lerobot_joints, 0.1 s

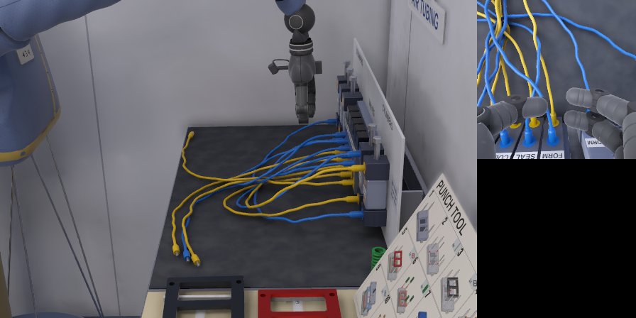R joints 114 13 -120 88 -66 21 79, 854 -4 150, 6 0 -100, 10 99 0, 20, tips 0 -22 158, 15 21 160, -15 21 160. Torso joints 648. Base. Camera 773 -1792 821, -5 91 -40, 100 4 -3
{"j1.pos": 114.1, "j2.pos": 13.4, "j3.pos": -120.1, "j4.pos": 87.6, "j5.pos": -66.1, "j6.pos": 20.9, "j7.pos": 79.1, "grip.pos": 13, "thumb_x.pos": 0.0, "thumb_y.pos": -22.0, "thumb_z.pos": 158.1, "index_x.pos": 15.2, "index_y.pos": 20.7, "index_z.pos": 159.9, "middle_x.pos": -15.2, "middle_y.pos": 20.5, "middle_z.pos": 159.9, "t1.pos": 648.1, "forward.pos": 0.0, "left.pos": 0.0, "turn_left.pos": 0.0}

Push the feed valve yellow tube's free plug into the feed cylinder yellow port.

{"j1.pos": 115.7, "j2.pos": 18.4, "j3.pos": -119.5, "j4.pos": 93.7, "j5.pos": -67.4, "j6.pos": 20.1, "j7.pos": 86.2, "grip.pos": 13, "thumb_x.pos": 0.0, "thumb_y.pos": -21.9, "thumb_z.pos": 158.3, "index_x.pos": 15.2, "index_y.pos": 21.0, "index_z.pos": 160.2, "middle_x.pos": -15.2, "middle_y.pos": 20.6, "middle_z.pos": 160.1, "t1.pos": 647.5, "forward.pos": -0.1, "left.pos": 0.0, "turn_left.pos": 0.0}
